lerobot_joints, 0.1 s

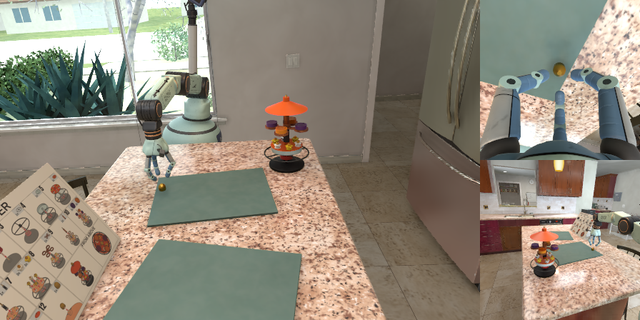R joints 96 69 31 6 79 84, -83 -715 991, 0 -4 -100, -100 1 0, 40, tips 0 -28 146, 24 14 146, -24 14 147. Torso joints 302. Base. Camera 285 -1909 1590, -4 91 -42, 100 2 -6
{"j1.pos": 96.1, "j2.pos": 68.6, "j3.pos": 30.5, "j4.pos": 6.2, "j5.pos": 79.4, "j6.pos": 83.6, "grip.pos": 28, "thumb_x.pos": 0.0, "thumb_y.pos": -27.9, "thumb_z.pos": 146.4, "index_x.pos": 24.5, "index_y.pos": 13.8, "index_z.pos": 146.2, "middle_x.pos": -24.4, "middle_y.pos": 13.7, "middle_z.pos": 146.7, "t1.pos": 302.3, "forward.pos": 0.0, "left.pos": 0.0, "turn_left.pos": 0.0}

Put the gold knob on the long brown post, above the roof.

{"j1.pos": 96.1, "j2.pos": 68.4, "j3.pos": 31.5, "j4.pos": 6.2, "j5.pos": 78.6, "j6.pos": 83.5, "grip.pos": 28, "thumb_x.pos": 0.0, "thumb_y.pos": -28.4, "thumb_z.pos": 146.4, "index_x.pos": 24.5, "index_y.pos": 14.0, "index_z.pos": 146.1, "middle_x.pos": -24.4, "middle_y.pos": 13.6, "middle_z.pos": 146.8, "t1.pos": 302.3, "forward.pos": 0.2, "left.pos": 0.0, "turn_left.pos": 0.0}
